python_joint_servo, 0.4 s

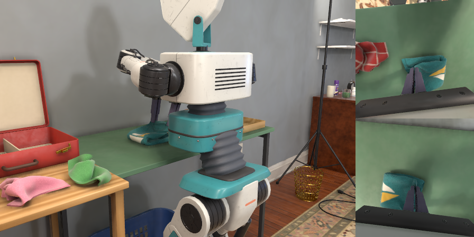R joints 81 33 -77 92 -97 90 57, 514 -126 86, 7 12 -99, 1 -99 -12, 5. L joints 100 -16 -100 83 -92 88 -82, 387 -126 85, 25 13 -96, -1 99 13, 4. Torso joints 315. Base. Camera -720 856 421, 72 -67 -20, -68 -73 0
right.servo_j([1.411, 0.582, -1.338, 1.599, -1.692, 1.579, 0.991])
right.gripper.move(0.005)
left.servo_j([1.752, -0.279, -1.746, 1.452, -1.607, 1.534, -1.423])
left.gripper.move(0.004)
torso.move(0.315)
base.move(0.000, 0.000, 0.000)

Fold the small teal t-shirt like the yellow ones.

right.servo_j([1.402, 0.593, -1.337, 1.608, -1.697, 1.565, 0.988])
right.gripper.move(0.007)
left.servo_j([1.749, -0.292, -1.753, 1.441, -1.611, 1.534, -1.422])
left.gripper.move(0.001)
